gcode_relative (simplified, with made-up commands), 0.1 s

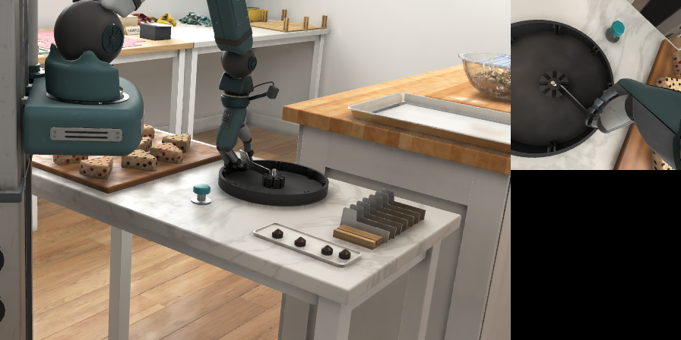R 416 314 34, 51 29 -81, -70 -41 -59, 0, tips 15 37 124, 24 53 124, 6 51 124. Base. Camera 57 -1306 534, 22 93 -30, 98 -20 8

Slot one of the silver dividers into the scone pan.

G91 G1 X-0.2 Y-0.3 Z0.9 A0.0 B0.0 C0.0 S11.3
M100 (thumb) 0.1 -4.4 0.1
M100 (index) 0.1 5.7 0.6
M100 (middle) 0.1 5.8 0.5
